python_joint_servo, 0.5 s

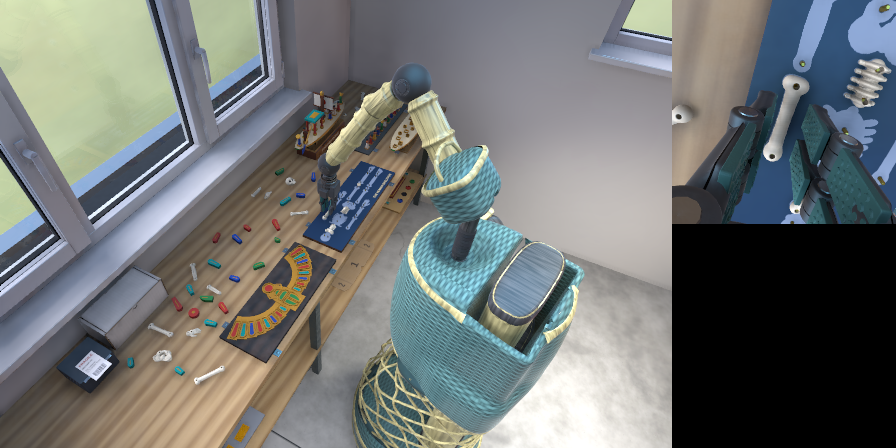R joints 141 6 8 113 -20 -29 96, 687 -191 48, 1 0 -100, -97 -23 -1, 23. Torso joints 522. Base. Camera -178 785 1348, 44 -52 -73, -76 -65 1
arm.servo_j([2.453, 0.103, 0.138, 1.968, -0.340, -0.509, 1.678])
arm.gripper.move(0.023)
torso.move(0.522)
base.move(0.000, 0.000, 0.000)

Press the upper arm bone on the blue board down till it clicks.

arm.servo_j([2.457, 0.103, 0.139, 1.967, -0.338, -0.514, 1.677])
arm.gripper.move(0.001)
